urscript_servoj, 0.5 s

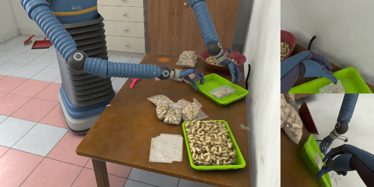R joints 67 -12 -87 58 31 -4 -2, 707 533 458, 44 52 -73, -5 83 56, 34, tips 15 17 144, 23 66 142, 6 66 142, -9 31 70. L joints 97 72 -122 84 -146 38 -11, 778 754 461, 68 -18 -71, 6 -95 31, 26, tips 15 -21 144, 23 -62 142, 6 -62 142, -10 -63 137. Torso joints 159. Camera 1728 -307 1225, -77 35 -53, 43 90 -5
servoj([1.1621, -0.2122, -1.5189, 1.0037, 0.5359, -0.0652, -0.0278]) # right
rq_move(180) # right
set_thumb([0.015, 0.017, 0.144]) # right
set_index([0.023, 0.066, 0.142]) # right
set_middle([0.006, 0.066, 0.142]) # right
set_ring([-0.009, 0.031, 0.070]) # right
servoj([1.6970, 1.2526, -2.1253, 1.4609, -2.5500, 0.6672, -0.1856]) # left
rq_move(198) # left
set_thumb([0.015, -0.021, 0.144]) # left
set_index([0.023, -0.062, 0.142]) # left
set_middle([0.006, -0.062, 0.142]) # left
set_ring([-0.010, -0.063, 0.137]) # left
set_torso([0.159])

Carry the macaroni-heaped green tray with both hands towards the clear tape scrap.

servoj([1.2148, -0.2168, -1.4756, 1.0896, 0.5429, -0.1734, -0.0060]) # right
rq_move(158) # right
set_thumb([0.015, 0.012, 0.144]) # right
set_index([0.023, 0.071, 0.142]) # right
set_middle([0.006, 0.071, 0.142]) # right
servoj([1.8491, 1.3587, -2.1300, 1.5830, -2.4554, 0.7590, -0.3492]) # left
rq_move(166) # left
set_thumb([0.015, -0.012, 0.144]) # left
set_index([0.023, -0.070, 0.142]) # left
set_middle([0.006, -0.070, 0.142]) # left
set_ring([-0.010, -0.071, 0.138]) # left
